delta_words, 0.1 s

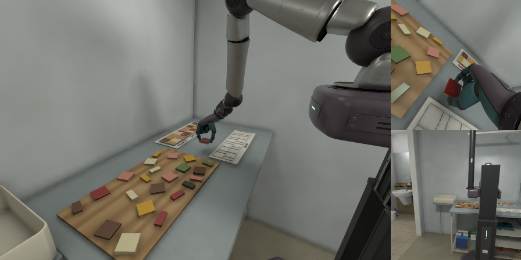R 56 334 778, 0 100 0, -92 0 40, 27, tips 15 18 124, 15 74 125, 6 45 63, -10 43 56, -22 41 51. Base. Camera 1212, 1 35 94, 100 -2 0

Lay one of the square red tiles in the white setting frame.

R right 42 down 1 away 51 cw 1 close 15t501512498i501488498m500500500r500500500l501499501 B500500500
